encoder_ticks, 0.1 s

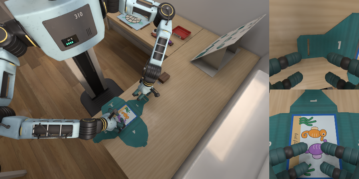R joints 63 45 -88 94 99 -48 37, 462 -68 27, 0 60 -80, 100 0 0, 18, tips 19 -17 109, 19 17 109, -19 17 109, -19 -17 109. L joints 75 44 -99 101 -96 64 -33, 441 124 22, -4 -21 -98, 0 -98 21, 35, tips 19 26 110, 19 -26 110, -19 -26 110, -19 26 110. Torso joints 665. Base. Camera 658 -131 694, -37 33 -87, 66 75 0
2761,2562,1046,3121,3177,1503,2465,18,19,-17,109,19,17,109,-19,17,109,-19,-17,109,2905,2548,916,3194,956,2774,1668,35,19,26,110,19,-26,110,-19,-26,110,-19,26,110,665,0,0,2048

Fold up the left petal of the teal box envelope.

2747,2554,1042,3103,3177,1514,2449,18,19,-17,109,19,17,109,-19,17,109,-19,-17,109,2879,2541,906,3170,938,2748,1656,36,19,26,110,19,-26,110,-19,-27,110,-19,26,110,665,0,0,2048
